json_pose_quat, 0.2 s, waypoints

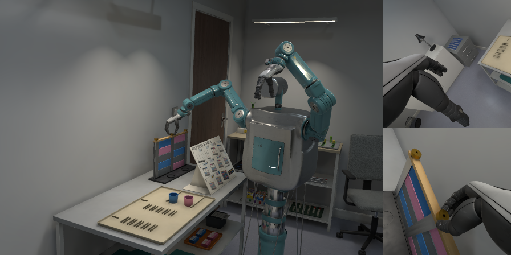R 249 -676 281, 0 1 -100, 76 -65 0, 19, tips 15 30 124, 21 65 125, 4 63 125. L 479 183 624, 0 0 -100, -100 0 0, 96, tips 15 12 123, 21 -106 124, 4 -106 125. Base. Camera 1749 1011 750, -69 -70 -18, -71 70 4
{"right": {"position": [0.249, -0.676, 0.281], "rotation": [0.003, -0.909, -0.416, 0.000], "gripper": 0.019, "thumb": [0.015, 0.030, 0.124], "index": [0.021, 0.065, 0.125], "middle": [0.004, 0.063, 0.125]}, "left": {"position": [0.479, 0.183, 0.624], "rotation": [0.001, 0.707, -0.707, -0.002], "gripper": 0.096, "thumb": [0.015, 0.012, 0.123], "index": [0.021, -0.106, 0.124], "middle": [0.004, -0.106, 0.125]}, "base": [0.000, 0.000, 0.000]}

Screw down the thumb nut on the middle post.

{"right": {"position": [0.251, -0.675, 0.280], "rotation": [0.000, -1.000, 0.020, -0.002], "gripper": 0.005, "thumb": [0.017, 0.048, 0.117], "index": [0.020, 0.052, 0.121], "middle": [0.005, 0.056, 0.123]}, "left": {"rotation": [0.000, 0.707, -0.707, 0.000]}}
